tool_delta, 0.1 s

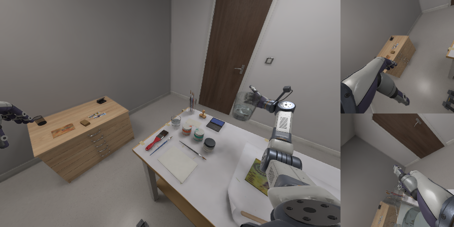R 461 330 665, -89 1 46, 46 17 87, 0, tips 64 96 80, 22 44 64, 5 46 59, -12 49 62, -30 53 81. L -502 265 269, 0 100 0, 34 0 -94, 96, tips 15 12 123, 21 -106 124, 4 -106 125, -13 -107 122, -28 -104 102. Base. Head -20 36. Camera 1585, 0 59 81, 100 0 0

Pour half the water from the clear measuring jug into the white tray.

R502498497500500501500t500500500i501502499m500500499r500500499l500499500 L501503498500500500500 B483490495
